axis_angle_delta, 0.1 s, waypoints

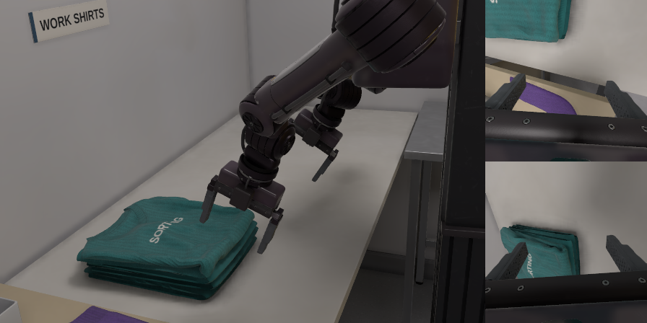R 276 -63 192, 53 -5 -85, -84 9 -53, 110. L 318 309 201, 38 -4 -93, -92 10 -38, 110. Base. Camera 27 1153 687, 28 -89 -37, -96 -28 -6

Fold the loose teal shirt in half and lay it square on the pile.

right position: -0.6 -1.6 0.7; rotation: -0.37 0.84 -0.39 0.3; gripper: 11.0
left position: -0.2 1.1 0.7; rotation: 0.16 0.99 -0.01 1.9
base: 0.0 0.0 0.0
